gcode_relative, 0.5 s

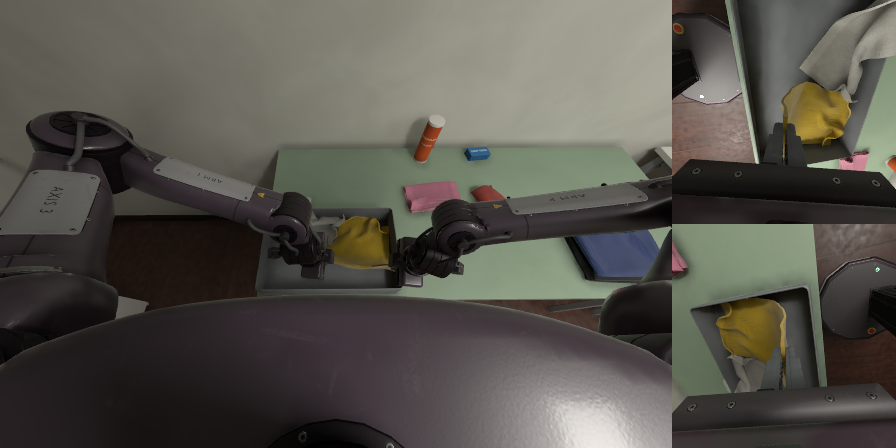R 307 -165 250, 22 8 -97, -97 10 -21, 4. L 326 35 236, 19 -16 -97, 97 -10 20, 3. Base. Head 0 62. Camera 120 -1 852, 47 0 -88, 0 -100 0

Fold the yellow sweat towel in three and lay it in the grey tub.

T1 G91 G1 X-2.9 Y1.1 Z2.3 A0.0 B0.0 C0.0 S6.1
T2 G91 G1 X-2.7 Y2.1 Z2.4 A0.0 B0.6 C0.1 S0.0
